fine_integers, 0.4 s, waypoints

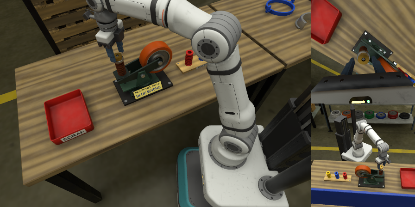R 519 -273 234, -1 0 -100, -37 -93 0, 52. Base. Camera 320 321 741, 6 -57 -82, -100 -3 -6
51926,-27295,23366,30823,-5887,-89,5221,0,0,0

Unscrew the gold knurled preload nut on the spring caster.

51949,-27315,22544,30820,-5884,-66,4721,20,0,0
